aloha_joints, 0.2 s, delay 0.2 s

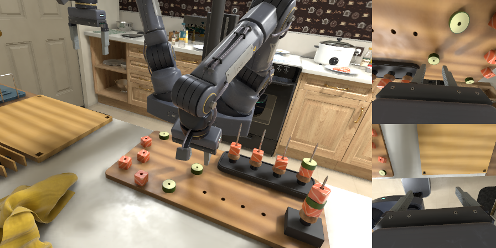R joints -18 -7 -23 103 -23 83 -2, 331 -339 261, 0 0 -100, 0 -100 0, 110. L joints -13 53 -4 73 -12 82 15, 486 119 62, -40 2 -92, -6 -100 0, 42. Torso joints 521. Base. Camera 976 228 421, -85 -26 -46, -34 94 9
[-0.236, 0.925, -0.075, 1.268, -0.203, 1.437, 0.269, 0.38, -0.314, -0.127, -0.393, 1.791, -0.401, 1.450, -0.031, 1.00, 0.521, 0.000, 0.000, 0.000]

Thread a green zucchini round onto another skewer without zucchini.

[-0.229, 0.935, -0.077, 1.274, -0.205, 1.420, 0.265, 0.38, -0.314, -0.127, -0.393, 1.791, -0.401, 1.450, -0.031, 1.00, 0.521, 0.000, 0.000, 0.000]
